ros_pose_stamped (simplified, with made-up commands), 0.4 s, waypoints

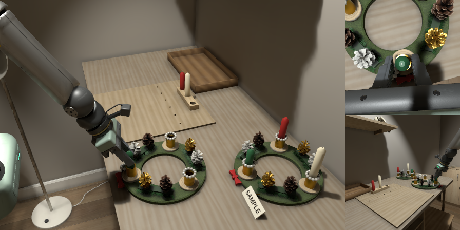R 473 -116 977, 46 -10 -88, -21 -98 0, 29. Camera 387 -767 1572, 26 78 -57, 94 -33 -1
pose: {position: {x: 0.4732, y: -0.1161, z: 0.9765}, orientation: {x: 0.964, y: -0.101, z: 0.243, w: 0.026}}
gripper: {position: 0.0288}

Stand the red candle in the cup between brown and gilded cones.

pose: {position: {x: 0.4501, y: -0.1028, z: 1.0026}, orientation: {x: 0.965, y: -0.097, z: 0.242, w: 0.025}}
